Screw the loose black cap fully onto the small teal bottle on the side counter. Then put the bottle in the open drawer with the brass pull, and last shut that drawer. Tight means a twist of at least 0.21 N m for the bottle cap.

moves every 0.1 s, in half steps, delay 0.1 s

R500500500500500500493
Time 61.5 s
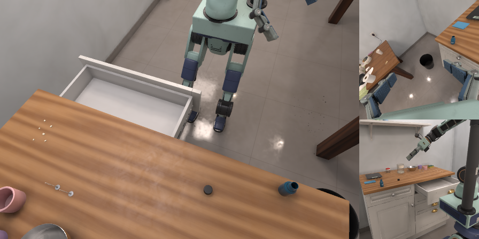C560 R567582365560565453427520435138e537511481

R495506486491490512500
R487516466478474532483
R483528442469458552500e487490441
R476536427461444567486e485490426
R472540417458432574500e491494416
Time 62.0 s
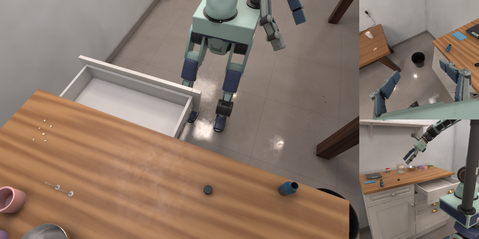C560 R563587354549574454450481416116e535510470

R470540417462428575484
R472540417465424576500
R470540419469420577488
R469538423472416576500
R468536427477414573490
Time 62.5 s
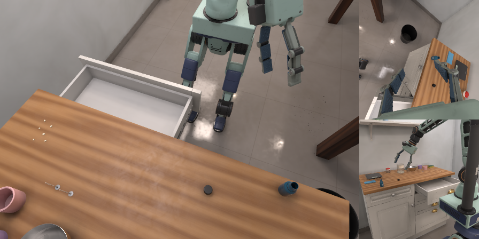C560 R555598332524587457543451424092e539511446

R466534434481414570500
R465532438484412568492
R464532442488410569500
R465530448492410568494
R465530450494406567500
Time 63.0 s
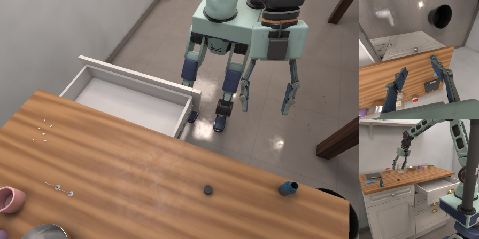C560 R546607315502590457600496496074e542516429

R462528454497408565496
R460528460501406566500
R463526465503406566497
R460524468505408565500
R460522468507408565496
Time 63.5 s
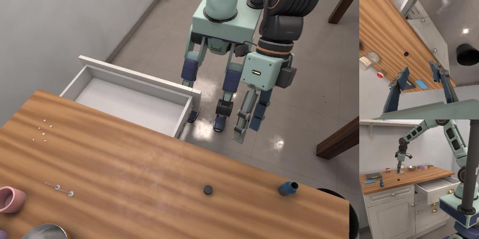C560 R535615304486587453553547571067e540520419

R462526468511408566500
R463528466513410567497
R459532466517410568500
R461536464519414566496
R462542460520420562500
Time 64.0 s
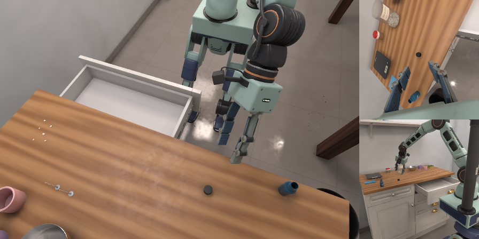C560 R525623295475582449452536580057e536526410

R467548459518428556500
R472548462516440543500e493534459
R477544468513454532500e495534462
R487530476508474520500e494524474
R494514490504490509497e497512487
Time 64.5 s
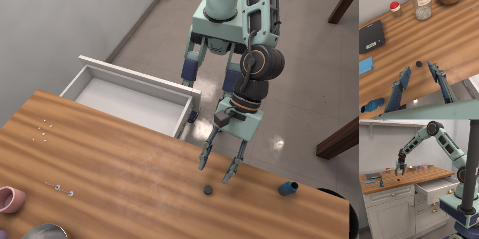C560 R518635286471580447412500548057e533535400

R500500498500498502497
hold
hold
hold
hold
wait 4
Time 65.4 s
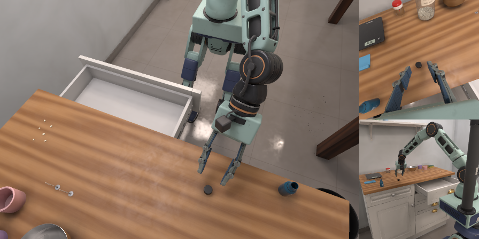C560 R518635286471579446412500547054e534535399

R501514496500500500495
R500528490500498500489
R497538485
R494538482500498500496
R494536482
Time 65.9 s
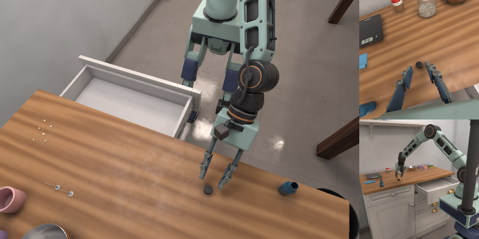C560 R517642283472579446411500546041e534539395

R492528482
R491522486
R493516488
hold
R500502498
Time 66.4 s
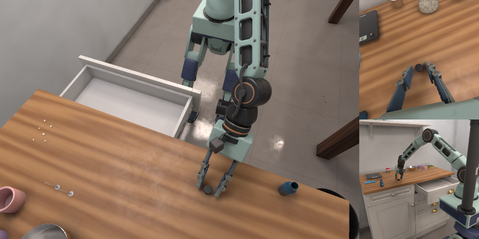C560 R516648279472579446411500546041e533544391

hold
R500500500500500500460
hold
hold
hold
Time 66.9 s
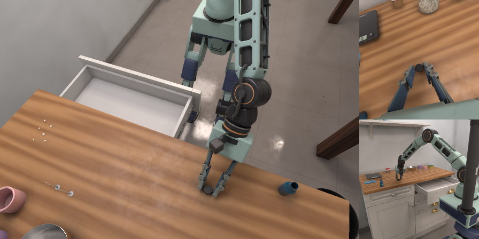C560 R516648279472579446411500546024e533544391

hold
hold
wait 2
R514480503
R527458506
R543438510
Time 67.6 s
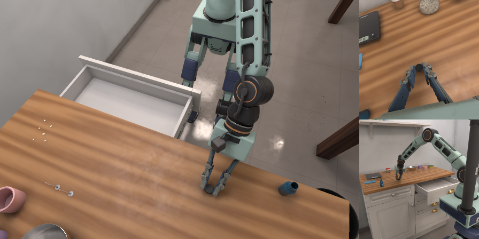C560 R519643280472579446411500546024e534542393

R554432513498498500500
R576434518494492501500
R593440522491488502500
R605458525486484505500
R609478524482482506500
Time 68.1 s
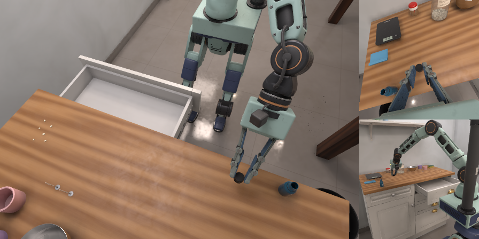C560 R540627285475575438408501538024e543531404

R607490524480480506500
R600494522482480506500
R582498519486484505500
R570498517486488505500
R556498513489490504500
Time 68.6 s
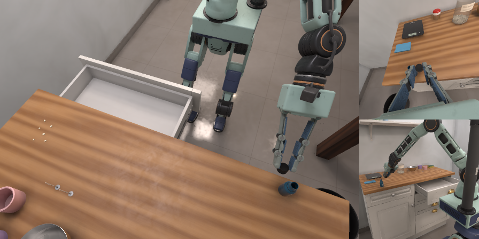C560 R565625291483563424403501523024e561528412

R543498508491492504500
R522498503
hold
R500500500
hold
hold
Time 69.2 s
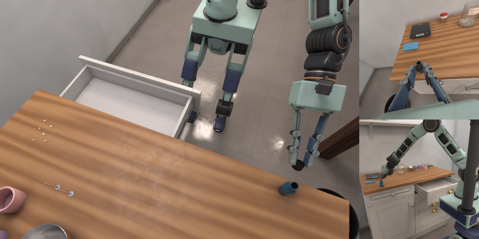C560 R571625292484560421402500519024e565529414

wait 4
R500506490
R499512479
R497518470e513520479
R495518468
R498516473
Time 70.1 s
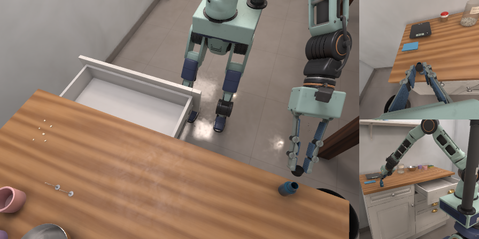C560 R570628287484560421402500520024e567533409

R497512479
R499508487
R498504491
R497504493
R499502496
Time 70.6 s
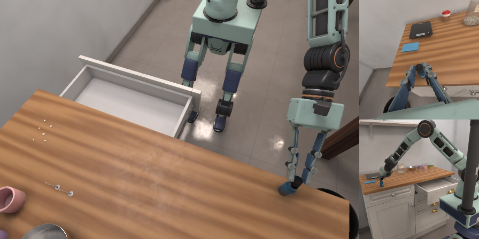C560 R570631283484560421402500519024e567535406

R501500496
R499498496
R499500496
R499500496
R501504496
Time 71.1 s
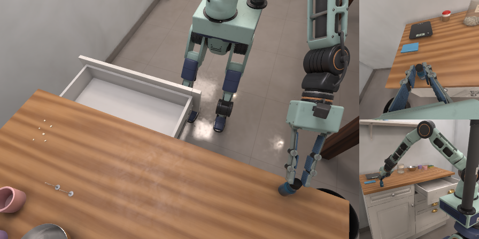C560 R569631282484560421402500520024e567536406

R500506498
R498508500509500498500
R499506498519500496500
R499504496526500496500
R499506494530498495500
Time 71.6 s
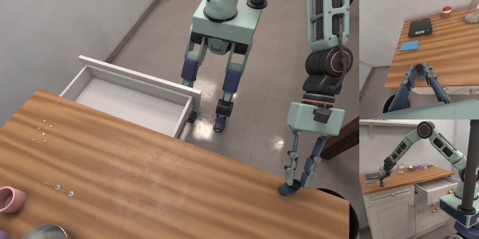C560 R569632281485567427402500520024e559536401

R499508494532498493500
R499506498522498495500
R502506500509498498500
hold
hold
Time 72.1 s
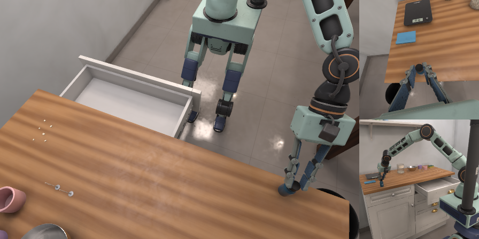C560 R569632280488579440402500519024e548539396

R500502500500500500500
hold
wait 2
R500502500500500500522
hold
R500500498
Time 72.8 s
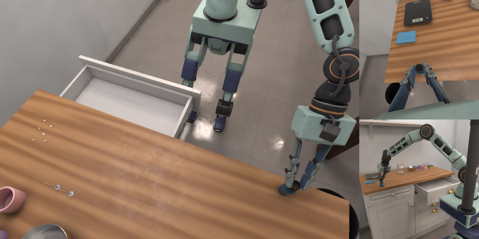C560 R569633280488579440402500519031e548539396

hold
R500500500
R500520500
R500542498
R499550498
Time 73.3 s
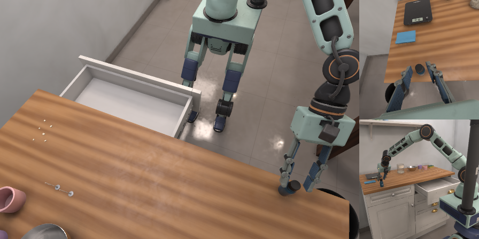C560 R569635280488579440402500519046e549541394

R499544498
R500524498
R500508500
hold
R500500500500500500460
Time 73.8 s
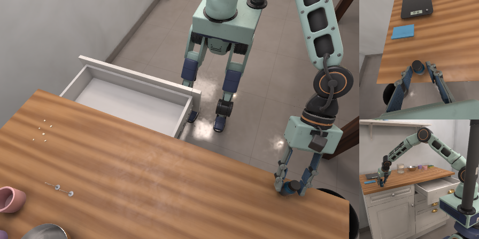C560 R569643279488579440402500519046e550543393

R500500500500500500460
R500500500500500500460
R500500500500500500463
hold
hold
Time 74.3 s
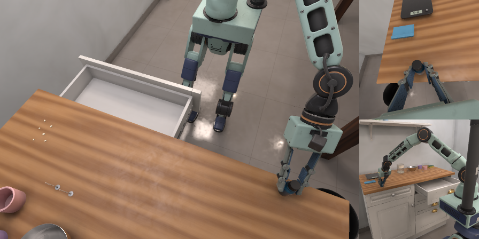C560 R569643279488579440402500519031e550544392

hold
hold
R487476503500502500500
R469458509500504500500
R436464520502510499500
R407486527502514499500
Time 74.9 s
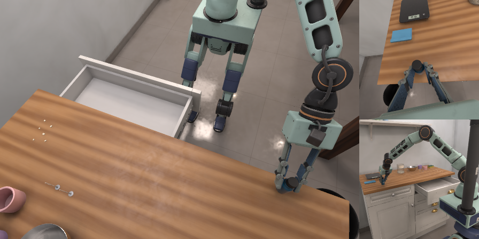C560 R562637281486580441403500523031e546539396

R390498531502518500500
R383498536500520500500
R382500538500520500500
R383502536500520500500
R394500532501518502500
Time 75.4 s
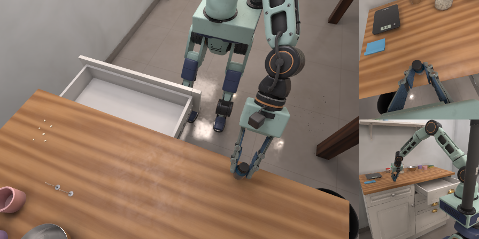C560 R531637291477580444408501539031e538532402

R407502527501516502500
R427510522500512502500
R444522518500510500500
R471528510500506500500
R489528504
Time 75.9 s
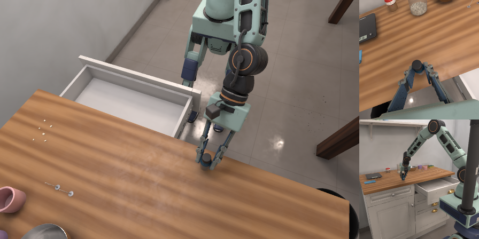C560 R513641296471580447413500549031e535531403

R498518501
hold
R500500500
hold
R500500500500500500519
R500500500
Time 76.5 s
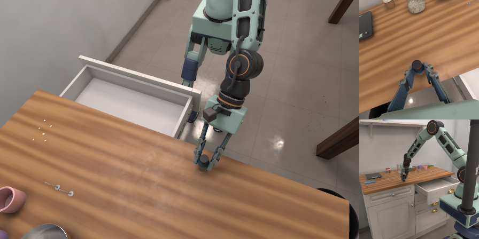C560 R513643296470580447413500549031e535532402

hold
hold
hold
hold
R498496500502500499500
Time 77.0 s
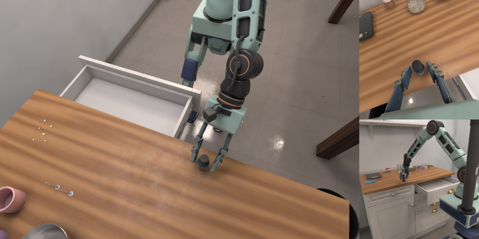C560 R513643296470580447413500549050e535532402

R498476500514502493500e458498504
R500452500528502486500e429504504
R500440498540498479500e420522489
R502444499547496474500
R501462496547494474500
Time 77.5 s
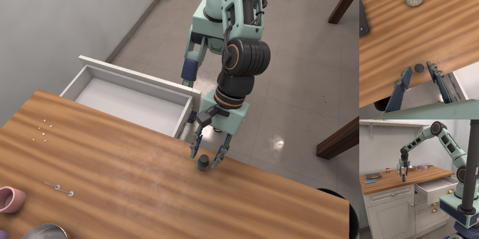C560 R512631296482594471413499549050e520537400

R499478494543492475500
R499490494536492480500
R499494496528494484500
R500498498516496492500
R500502500507498497500
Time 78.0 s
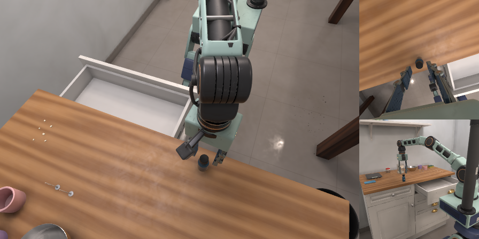C560 R512628295500600499410500543050e517560383

hold
hold
hold
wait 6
R498500500500500500462
R496502499
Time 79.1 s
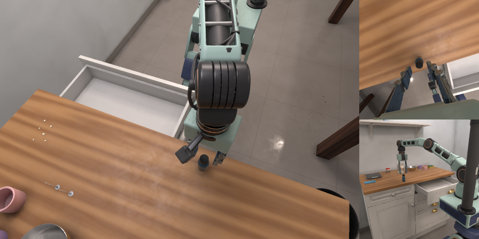C560 R512628295500600500410500543050e518561383

R498510500
R500518500
R500520500
R500520500
R500520500502500499500
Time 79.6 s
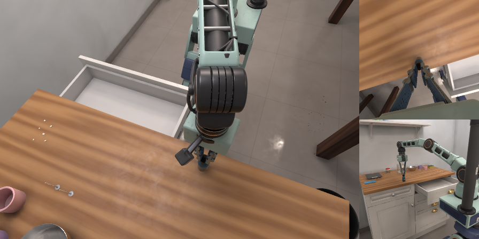C560 R511631295500600500410500543012e517561383

R500528502
hold
hold
hold
R500528500504524501500
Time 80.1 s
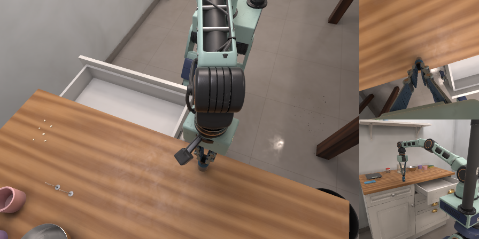C560 R511631295500600499410501543012e517562383

R500528500504552501500
R500530502504582501500
R500530502502604500500
R500530502504616501500
R500530502504616501500
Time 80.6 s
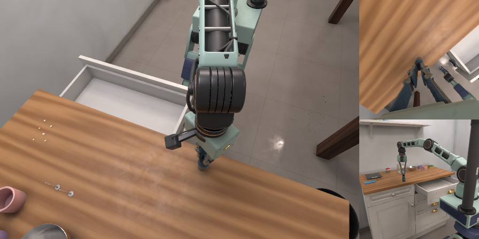C560 R512631295500600499456501590012e519561382

R500530502504616501500
R500530502504616501500
R500530502504614501500
R500530502504618501500
R500530502504616499500
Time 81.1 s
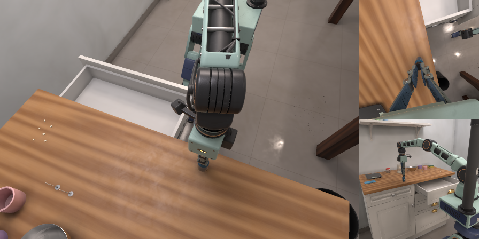C560 R512631295500600499557501582012e522561382

R499530504504618499500
R499530504504618501500
R499530504504618501500
R500530502504618501500
R500530502504616501500
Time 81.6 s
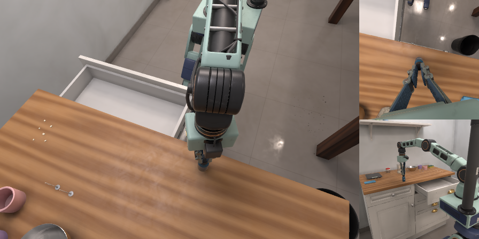C560 R511631295500600499599500489012e524560382

R499530504504616499500
R499530504504616499500
R501532502504616501500
R501536502506616501500
R501542504504610499500
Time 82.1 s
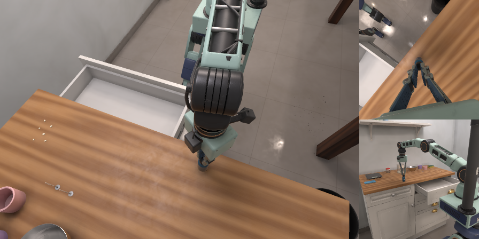C560 R511631295500600499537499407012e527561381

R501546504504600499500
R501552504506588499500
R501558502508574500500
R501564502508564500500
R501566502508556500500
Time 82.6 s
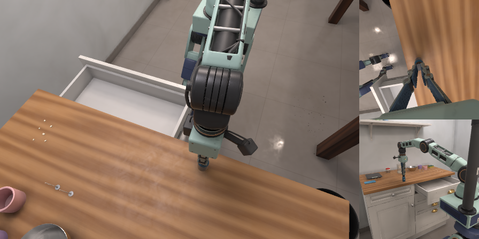C560 R511632295500600499459499409012e529562381

R501566502508550500500
R501566502508542500500
R500566502506536499500
R500566502507528497500
R500566502509518498500
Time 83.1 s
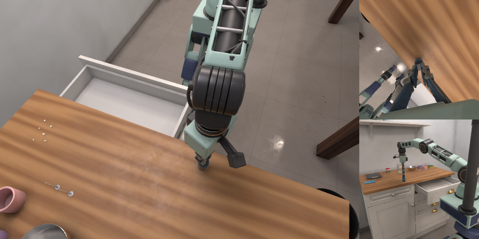C560 R511632295500600499428499431012e530561381

hold
hold
R500548502504502499500
R500528502504502499506
R500514500504502499500
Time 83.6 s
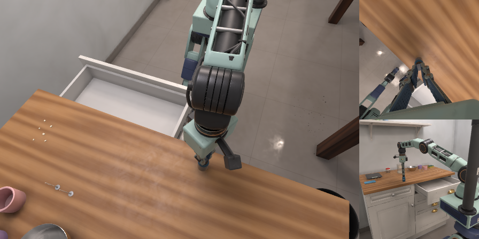C560 R511632295500600499425499434012e530561381

R500500500502502500500
R500494500500502500500
R500492500498504500511
R500494502486514497500
R501496506474526496519
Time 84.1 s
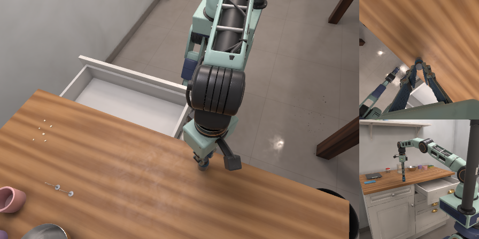C560 R511631295500600498423499436028e531556383

R502494511465538492500
R500496510460544488518
R500500510461542484500
R500502510465538483500
R499514504469532484500
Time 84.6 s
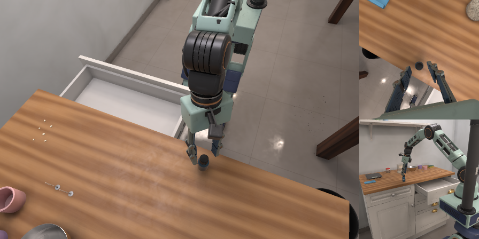C560 R511629297504593464405492469053e535532402

R500526500471524485495
R500530498475520486500
R499526498482514490500
R498518500489508493500
hold
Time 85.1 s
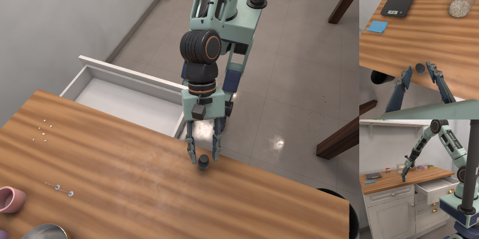C560 R511635297505582444401500490048e529529407

R500500500
hold
R500502500500500500460
R500500500500500500460
R500500500500500500460
